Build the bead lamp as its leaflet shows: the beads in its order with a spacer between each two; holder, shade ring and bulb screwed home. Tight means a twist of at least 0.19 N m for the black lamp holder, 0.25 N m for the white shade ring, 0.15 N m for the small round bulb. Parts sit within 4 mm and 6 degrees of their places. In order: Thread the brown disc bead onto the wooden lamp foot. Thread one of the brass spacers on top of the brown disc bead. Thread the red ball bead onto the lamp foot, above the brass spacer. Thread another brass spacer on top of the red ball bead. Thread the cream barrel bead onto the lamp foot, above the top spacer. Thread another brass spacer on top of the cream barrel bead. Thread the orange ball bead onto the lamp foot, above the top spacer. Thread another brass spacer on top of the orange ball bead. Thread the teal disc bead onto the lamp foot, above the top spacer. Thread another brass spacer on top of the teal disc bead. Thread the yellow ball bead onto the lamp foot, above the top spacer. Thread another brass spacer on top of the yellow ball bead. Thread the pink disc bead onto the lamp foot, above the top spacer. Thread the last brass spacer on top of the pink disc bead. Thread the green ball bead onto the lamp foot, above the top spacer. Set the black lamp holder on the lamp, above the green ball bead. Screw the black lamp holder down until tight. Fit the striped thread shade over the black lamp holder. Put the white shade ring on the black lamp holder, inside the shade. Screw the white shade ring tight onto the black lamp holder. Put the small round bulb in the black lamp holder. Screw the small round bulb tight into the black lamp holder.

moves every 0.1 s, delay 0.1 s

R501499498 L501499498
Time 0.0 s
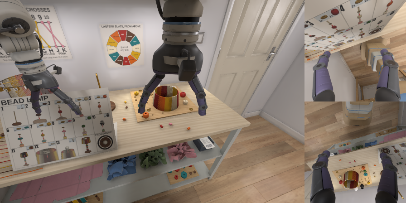C534 R513544307500600500400500504126t500426646i500574647e546485262 L416567334500600500600500495126t500575646i500426647e404496280 E503534

hold
Re506496498
R502500499e510493495 L501498499
Re509493494
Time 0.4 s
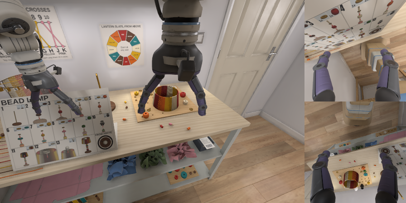C534 R513544307500600500400500504126t500426646i500574647e547484261 L416567334500600500600500495126t500575646i500426647e404496280 E503534

R502499498
Re505497497
hold
hold
